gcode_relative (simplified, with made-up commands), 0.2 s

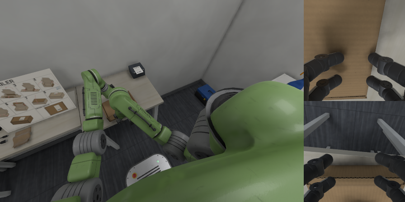R 419 -27 893, 21 1 -98, -12 99 -1, 56, tips 18 -36 146, 18 36 146, -18 36 147, -18 -36 147. L 600 -9 867, 10 -25 -96, 99 12 7, 31, tips 19 26 146, 18 -22 145, -18 -25 147, -18 26 146. Base. Camera 95 -33 1479, 50 -26 -83, -46 -89 0

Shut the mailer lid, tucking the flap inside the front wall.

T1 G91 G1 X10.6 Y3.2 Z-3.8 A-0.2 B0.7 C-0.5 S56.4
T2 G91 G1 X0.0 Y0.0 Z0.0 A0.0 B0.0 C0.0 S47.7
T2 M100 (index) 0.0 -2.0 0.1
